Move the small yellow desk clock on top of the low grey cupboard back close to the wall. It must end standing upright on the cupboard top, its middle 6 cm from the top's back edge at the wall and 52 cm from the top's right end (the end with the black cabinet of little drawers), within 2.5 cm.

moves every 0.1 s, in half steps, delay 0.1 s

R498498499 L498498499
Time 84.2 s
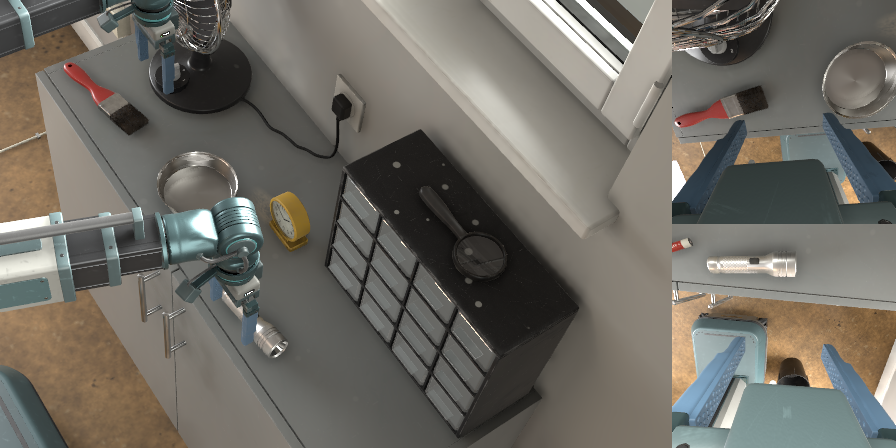C555 R499853448500600500557500418080e475791442 L459853572500600500558500418080e438791557

R501498512500508500500 L495498497
R507498531500518500500 L492498494
R513498557500532500500 L485498490
R519498580500546500500 L480498487
R521498594501554498500 L476498485
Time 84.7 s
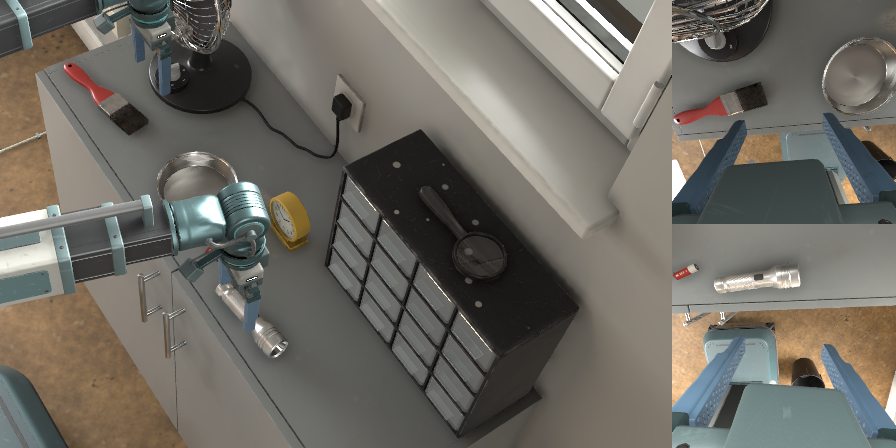C555 R501853457499600499542500409080e477791447 L457853570500600500558500418080e437791556

R519498598501556498500 L477498483
R516498599502556501500 L477498483
R516498599502556501500 L477498483
R517498597503556499500 L479498484
R518496600503558499500 L477498483
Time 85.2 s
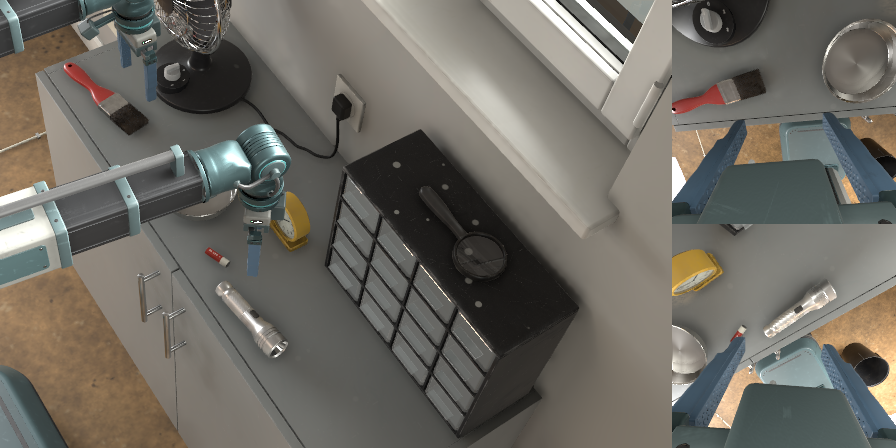C555 R507853483500600499492499400080e485791469 L451853566500600500558500418080e431791552

R518496600500558500500 L477496483
R519496598500556500500 L476498485
R524496596503556499500 L476498485
R531496591503556499500 L479496484
R537496580500552500500 L481496485
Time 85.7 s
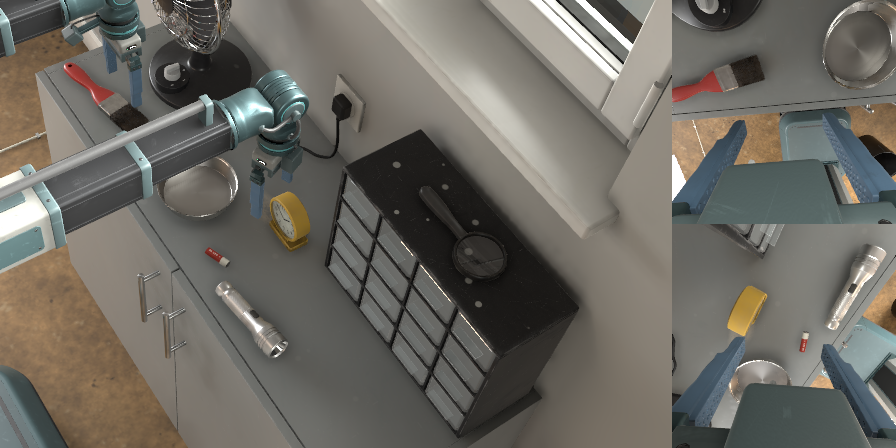C555 R513853509500600500443500418080e492791493 L445853562500600500558500418080e425791548

R540496566500546500500 L482498486
R537496546503536499500 L485498490
R531496527503526499500 L489496492
R519496515500516500500 L492496494
R509496505500506500500
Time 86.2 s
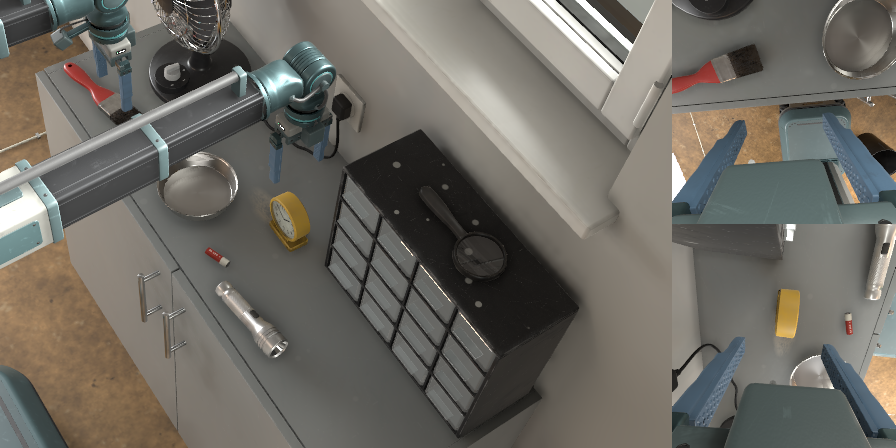C555 R523854523500600500418500442080e503791508 L442853560500600500558500418080e421791545

hold
hold
hold
hold
R498498499 L498498499
R498508499e500510500 L498508499e500510500
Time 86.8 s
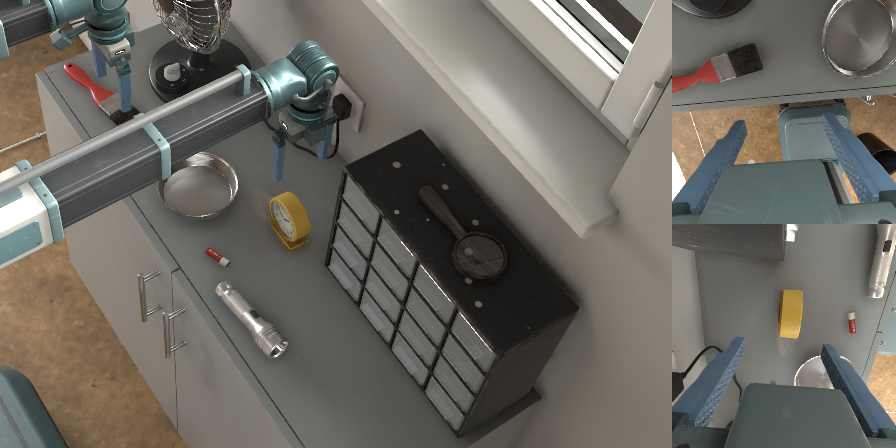C555 R524854524500600500418500443080e504791509 L442853560500600500558500418080e421791545

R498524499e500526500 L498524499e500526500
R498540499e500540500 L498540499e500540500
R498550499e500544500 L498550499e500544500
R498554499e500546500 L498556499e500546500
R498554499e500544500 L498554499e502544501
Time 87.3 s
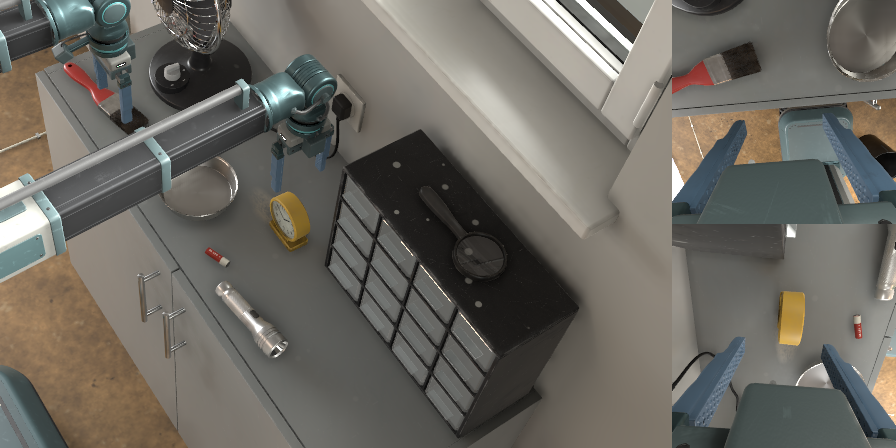C555 R524862524500600500418500443080e504798509 L442862560500600500558500418080e421798545

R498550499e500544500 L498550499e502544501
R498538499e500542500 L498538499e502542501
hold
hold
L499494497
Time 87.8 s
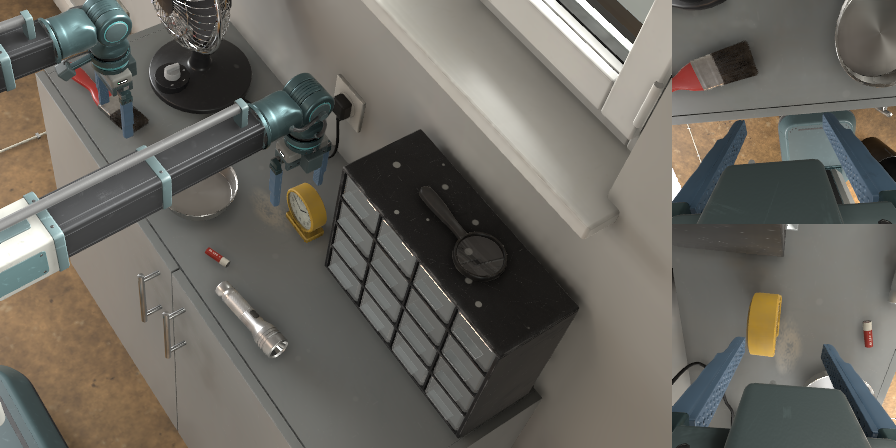C555 R524872524500600500418500443080e504809509 L442872560500600500558500418080e421809545

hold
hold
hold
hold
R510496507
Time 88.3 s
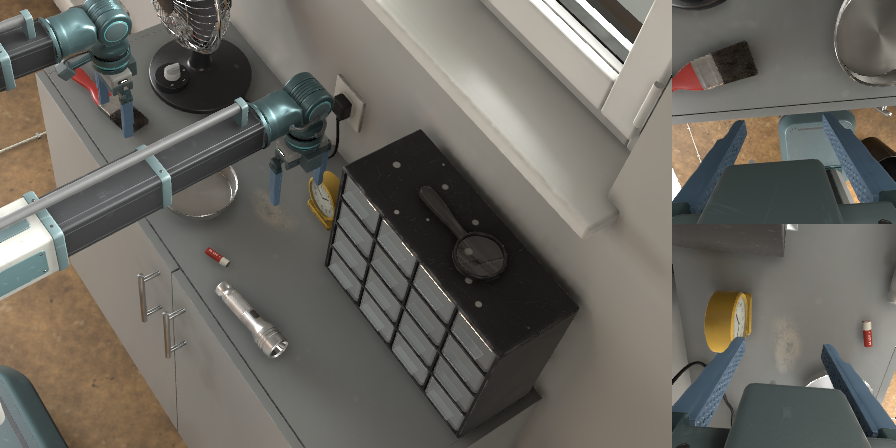C555 R524871524500600500418500443080e504808509 L442871560500600500558500418080e421808545

R525498517500502500500
R541498530
R551496536500502500500
R550496533500502500500
R544496528
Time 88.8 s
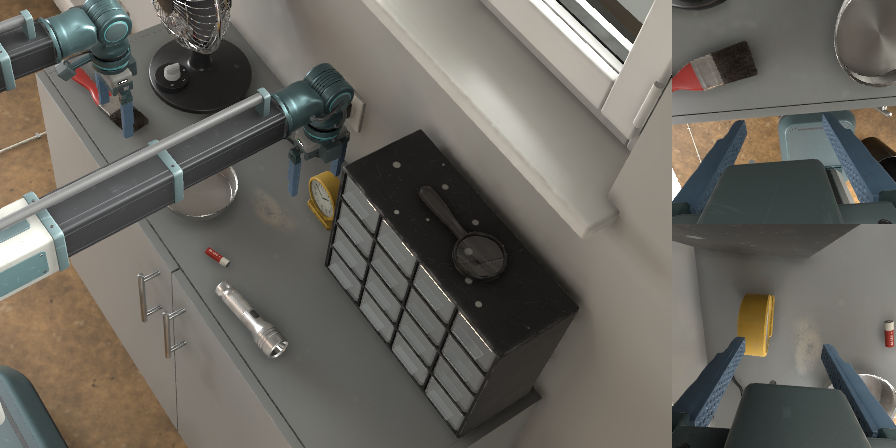C555 R533872530500600500417500444080e512809515 L442871560500600500558500418080e421809545

R531496518501502498500
R522496509
R512496504
hold
hold
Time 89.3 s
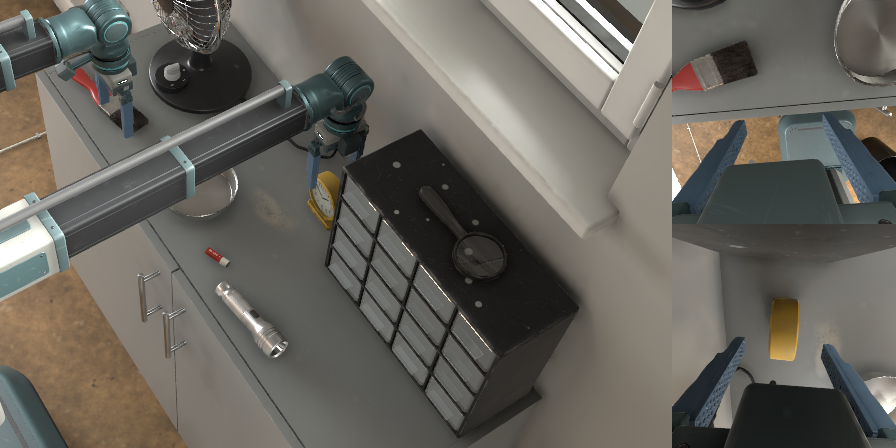C555 R540872534500600500416500445080e520809519 L442871560500600500558500418080e421809545

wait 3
R498506499e504510502 L498506499e502510501
R498522499e504526502 L498522499e502526501
R500538500e504538502 L500540500e502538501
R500550500e504546502 L500550500e502546501
R499552497e502546501 L498552499e500546500
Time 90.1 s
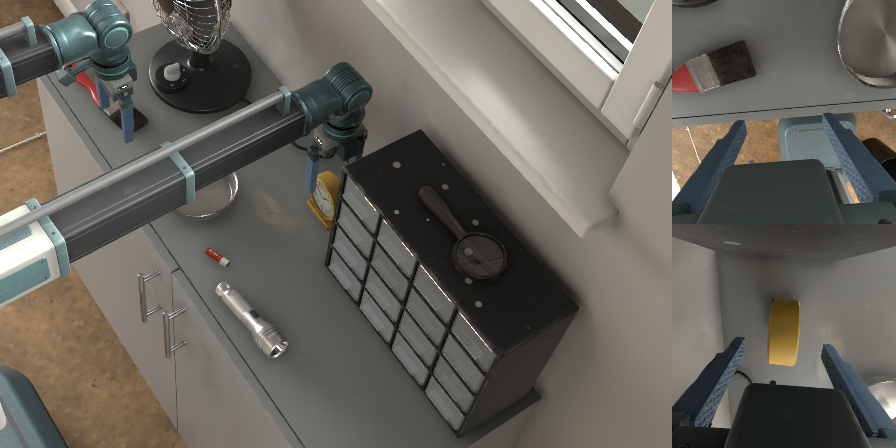C555 R540876534500600500416500445080e520813519 L442876560500600500558500418080e421813545

R499550497e502544501 L498550499e500544500
R498542499e502544501 L498542499e500544500
R498526499e502530501 L498526499e500530500
hold
hold
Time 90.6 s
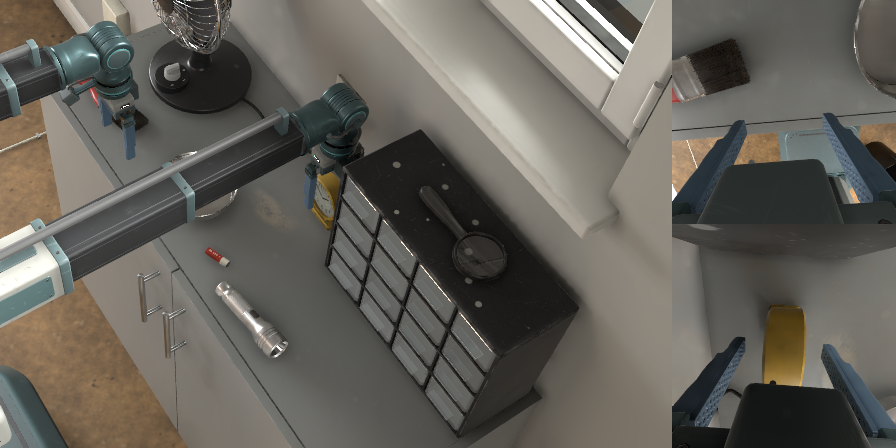C555 R540888534500600500416500445080e520825519 L442888560500600500558500418080e421825545

hold
hold
R498496499500500500460
R498496499500500500460
R498496499500500500460
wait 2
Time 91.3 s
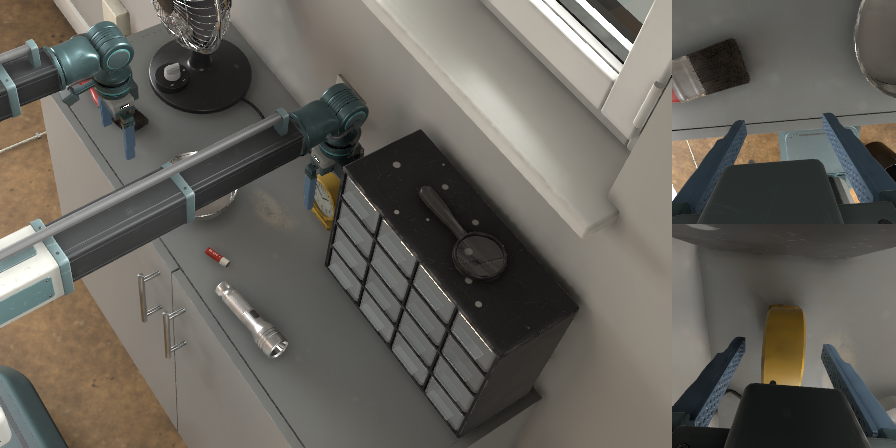C555 R540888534500600500416500445073e520825519 L442888560500600500558500418080e421825545

R500496500500500500460
R500496500500500500460
R498496499500500500463
hold
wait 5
R498490499 L498492499
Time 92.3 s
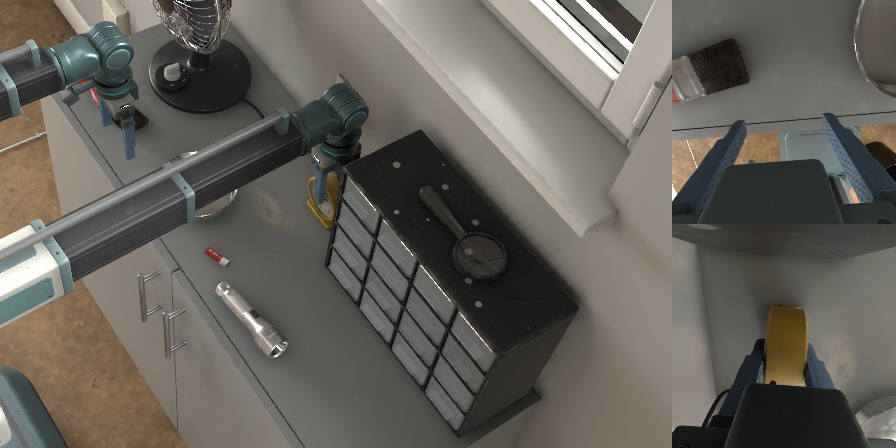C555 R540888534500600500416500445035e520825519 L442888560500600500558500418080e421825545

R498476499e502480501 L498478499e500480500
R498460499e502464501 L498460499e500464500
R499446497e502456501 L498446499e502456501
R499438497e503454499 L498440499e502454501
R498436499e502456501 L499438497e502456501
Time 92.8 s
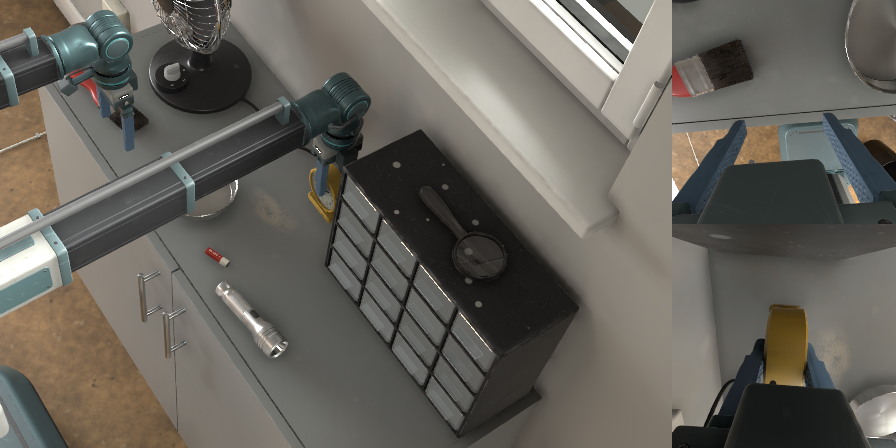C555 R540880534500600500416500445035e520818519 L442880560500600500558500418080e421818545

R498438499e502456501 L499440497e502456501
R498450499e502456501 L498450499e502456501
R498466499e502472501 L498468499e502472501
hold
L500500500
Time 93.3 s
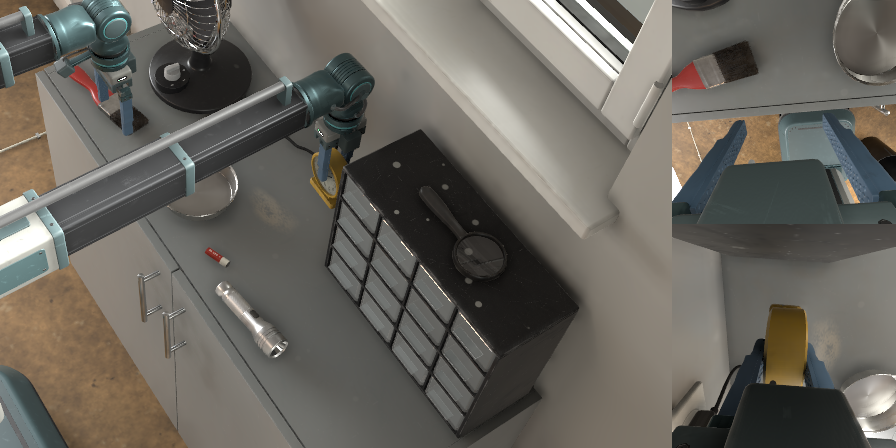C555 R540870534500600500416500445035e520807519 L442870560500600500558500418080e421807545

hold
hold
R509496509
R521496520500498500500
R528496528
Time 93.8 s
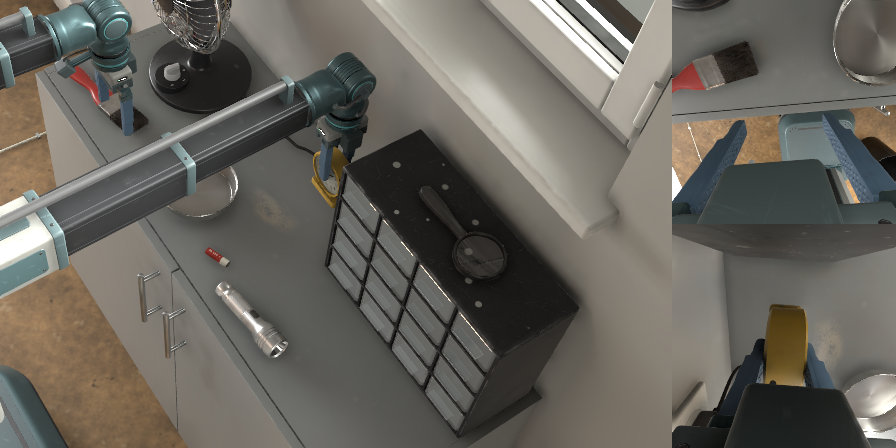C555 R541870535500600500416500445035e521807520 L442870560500600500558500418080e421807545

R530496529500496500500
R525496526
R518496518
R509496509
hold
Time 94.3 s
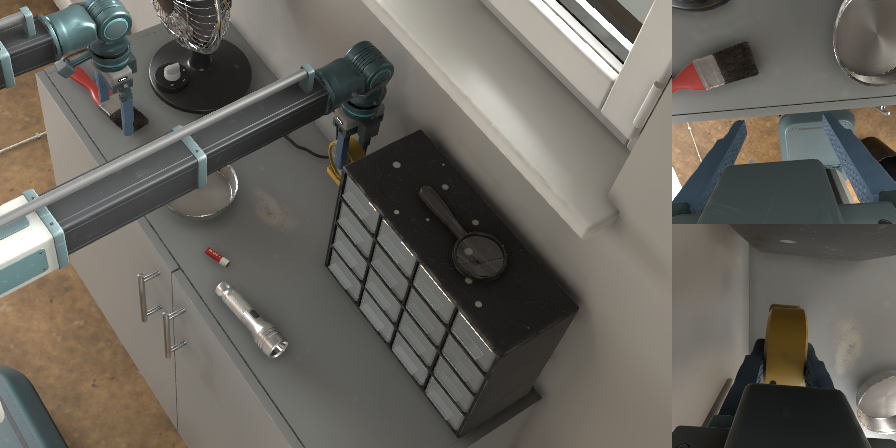C555 R548870542500600500418500443035e528807527 L442870560500600500558500418080e421807545

hold
R498496499
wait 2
R498500499 L498502499
R498512499e501518498 L498514499e500518500
R498530499e501532498 L498532499e500532500
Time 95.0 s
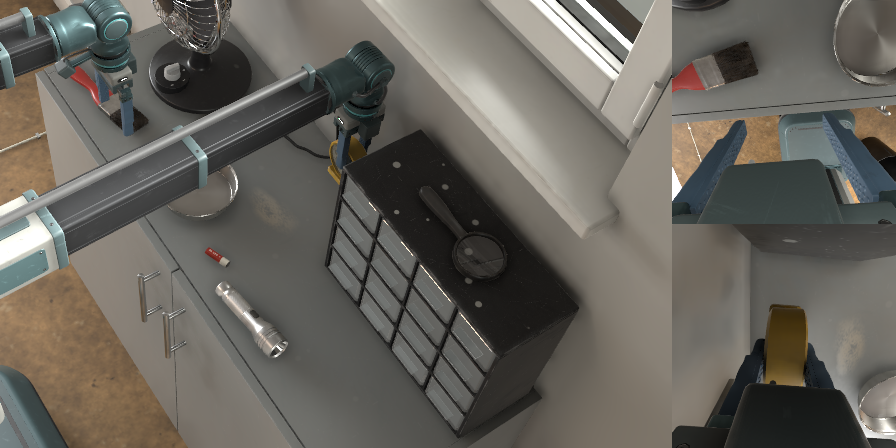C555 R548870542500600500418500443035e528807527 L442870560500600500558500418080e421807545

R498544499e503544499 L498546499e500544500
R498552499e503546499 L498554499e500546500
R498554499e503544499 L499556497e500544500
R498552499e503544499 L499554497e500544500
R499544497e503544499 L498544499e502544501
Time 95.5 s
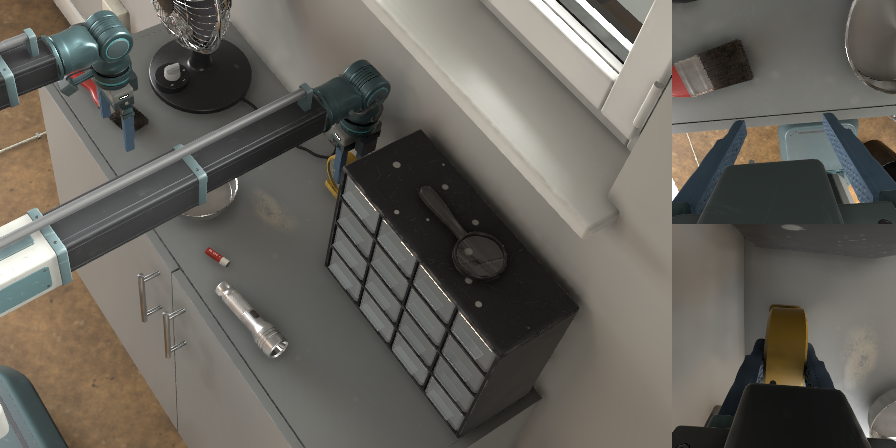C555 R548883542500600500418500443035e528818527 L442883560500600500558500418080e421818545

R499526497e501532498 L498528499e502532501
hold
hold
R500496500500500500527
hold
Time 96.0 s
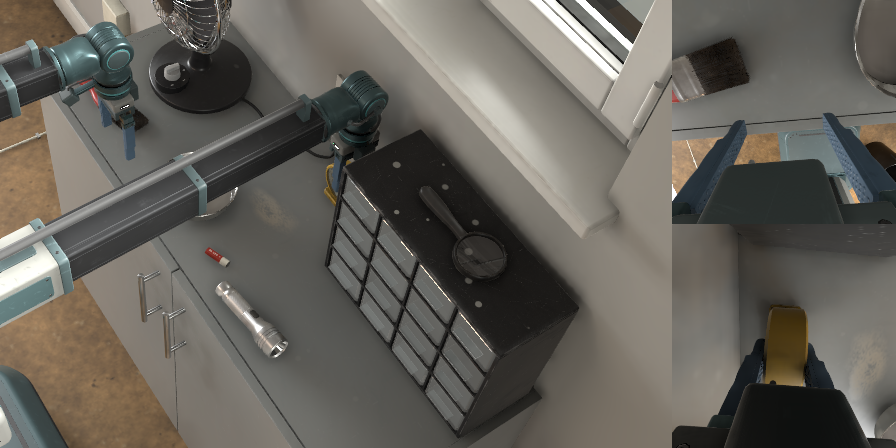C555 R548888542500600500418500443035e529825527 L442888560500600500558500418080e421825545

hold
hold
hold
hold
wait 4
R498492499 L498492499
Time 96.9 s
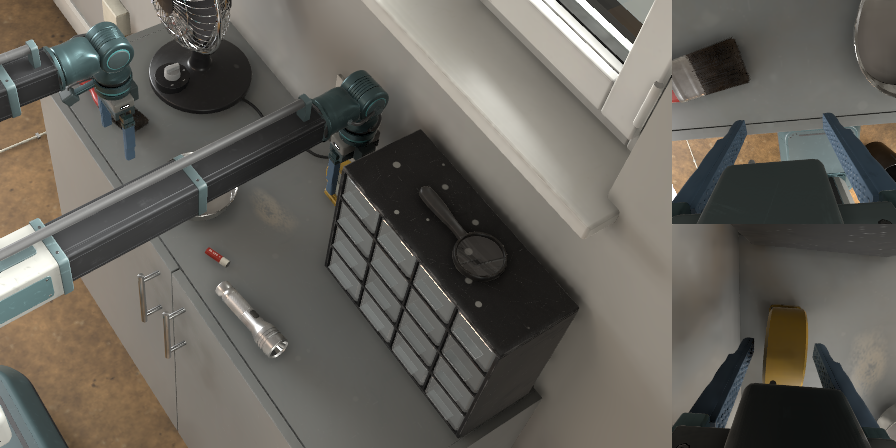C555 R548888542500600500418500443062e529825527 L442888560500600500558500418080e421825545

R498478499e500482500 L498478499e502482501
R498460499e500466500 L498460499e502466501
R498446499e500456500 L498446499e502456501
R498440499e501454498 L498442499e502454501
R498442499e501456498 L500444500e502456501
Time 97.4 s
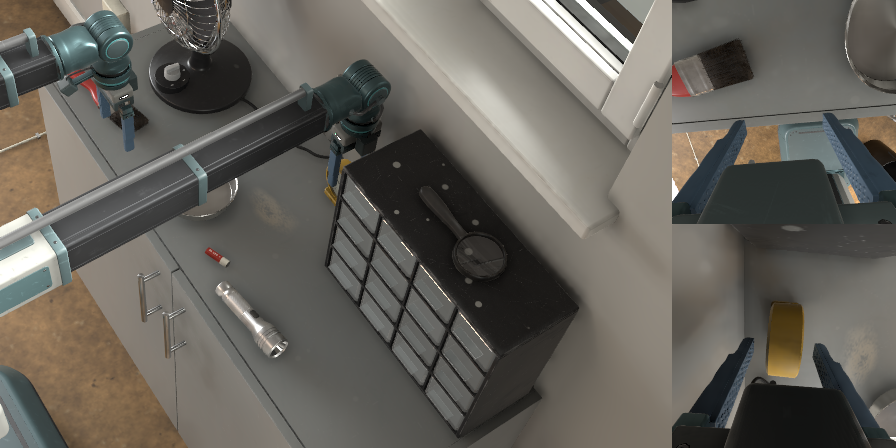C555 R548880542500600500418500443062e529818527 L442880560500600500558500418080e421818545

R498448499e501456498 L500448500e502456501
R498462499e501466498 L498464499e500466500
hold
hold
hold
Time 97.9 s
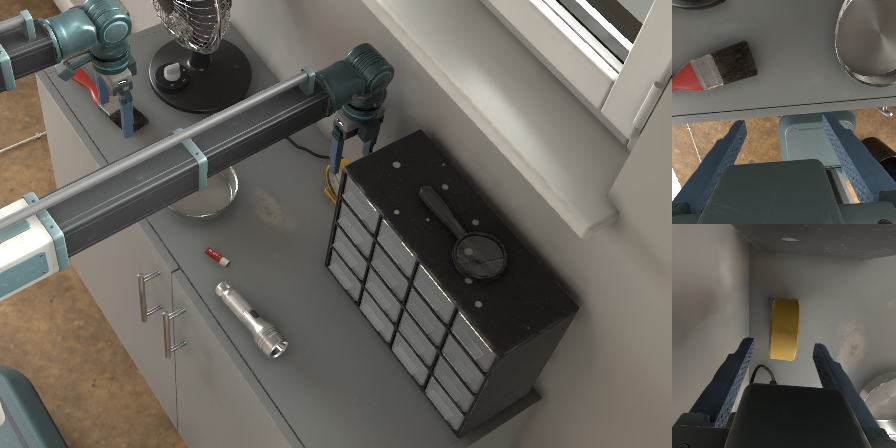C555 R548872542500600500418500443062e529809527 L442872560500600500558500418080e421809545

hold
L499496497
R492496494501500498518
R477496483
R454494467 L498496499
R433494451
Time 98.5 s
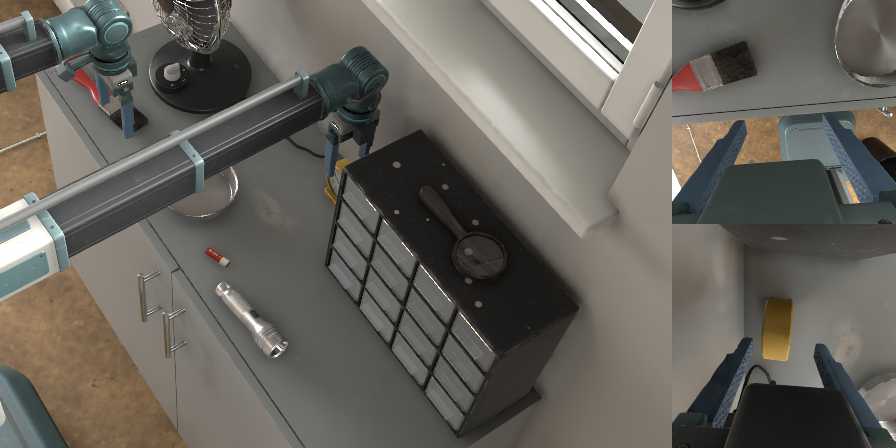C555 R545872540501600500418500443071e526809526 L442872560500600500558500418080e421809545

R418496441
R412496436
R416496440
R426496448
R439498457
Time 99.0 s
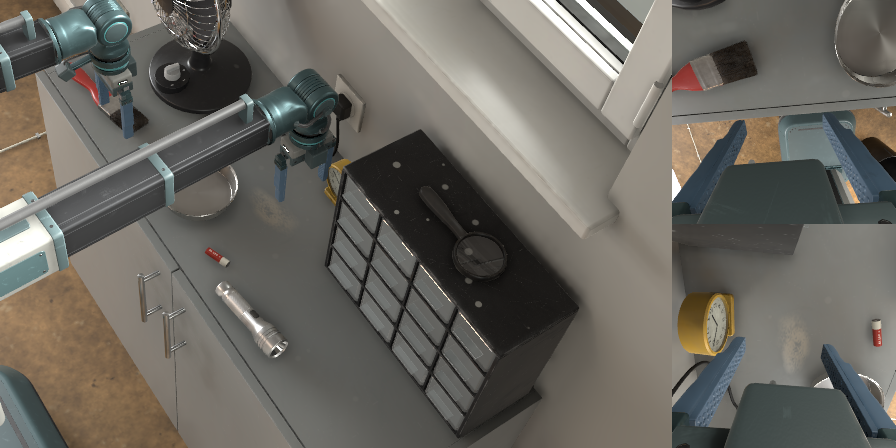C555 R526872526501600500418501443080e506809511 L442872560500600500558500418080e421809545

R456498468
R472498481
R485498490
hold
hold
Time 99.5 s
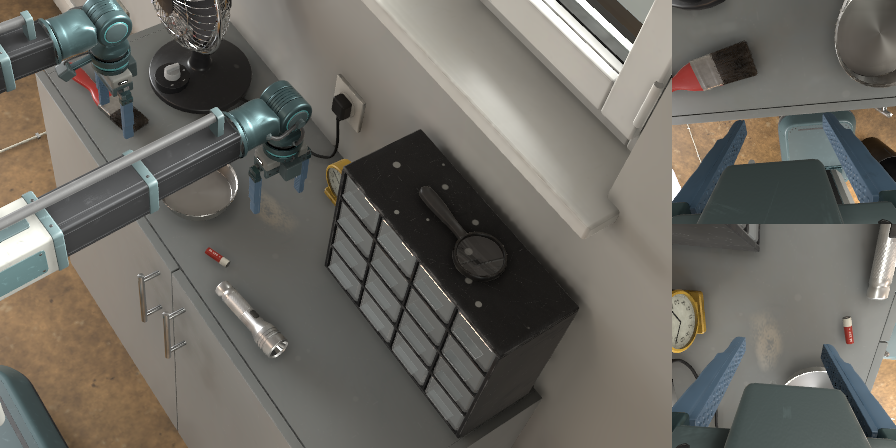C555 R515872519501600500418501443080e495809504 L442872560500600500558500418080e421809545

hold
hold
hold
hold
hold
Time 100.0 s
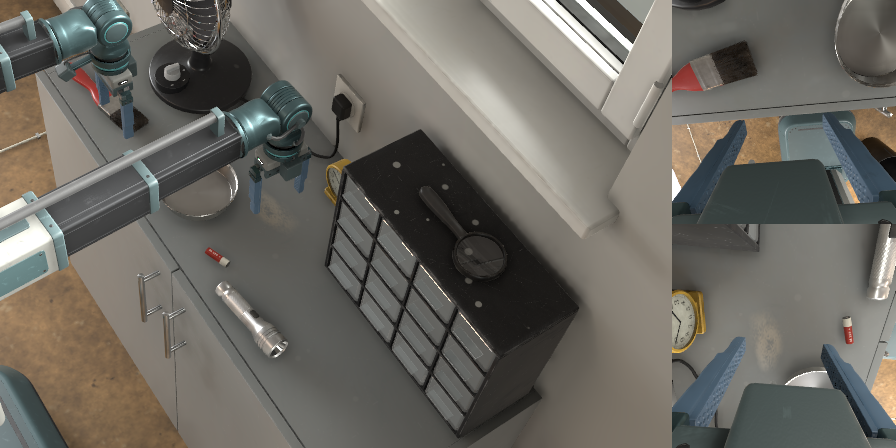C555 R516872519500600500418500443080e496809504 L442872560500600500558500418080e421809545

hold
hold
